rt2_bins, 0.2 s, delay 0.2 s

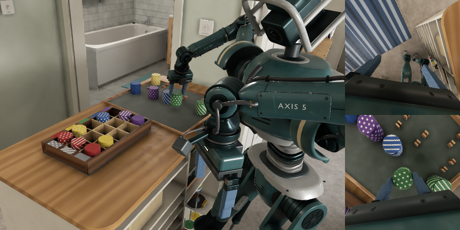R 156 -565 103, 1 -25 -97, -100 -3 0, 54. L 370 259 252, 0 0 -100, 0 -100 0, 110. Base. Camera 609 661 659, -30 -84 -46, -95 31 6

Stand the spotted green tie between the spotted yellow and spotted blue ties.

0 156 138 141 128 128 154 144 128 128 128 128 128 128 0 128 128 128
